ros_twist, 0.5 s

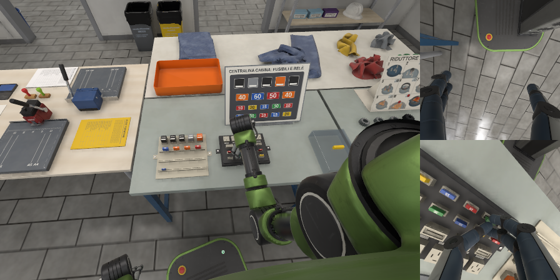R 477 -310 853, -12 20 -97, -43 87 23, 0, tips 0 -4 143, 12 7 146, -12 0 143. L 129 253 720, 4 2 -100, -99 11 -4, 126, tips 0 75 145, 12 -74 147, -12 -74 147. Base. Head -21 56. Camera 97 -25 1655, 52 -20 -83, -35 -94 0

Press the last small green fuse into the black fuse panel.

right_twist: {linear: {x: 0.000, y: 0.003, z: -0.019}, angular: {x: 0.00, y: 0.00, z: 0.00}}
right_gripper: {position: 0.000}
right_thumb: {thumb_x: 0.000, thumb_y: -0.001, thumb_z: 0.002}
right_index: {index_x: 0.000, index_y: -0.002, index_z: -0.002}
right_middle: {middle_x: 0.000, middle_y: 0.000, middle_z: 0.000}
left_twist: {linear: {x: -0.001, y: 0.000, z: 0.000}, angular: {x: 0.00, y: 0.00, z: 0.00}}
left_gripper: {position: 0.126}
left_thumb: {thumb_x: 0.000, thumb_y: 0.000, thumb_z: 0.000}
left_index: {index_x: 0.000, index_y: 0.000, index_z: 0.000}
left_middle: {middle_x: 0.000, middle_y: 0.000, middle_z: 0.000}
cmd_vel: {linear: {x: 0.000, y: 0.000}, angular: {z: 0.000}}
head: {pan: 0.00, tilt: 0.00}
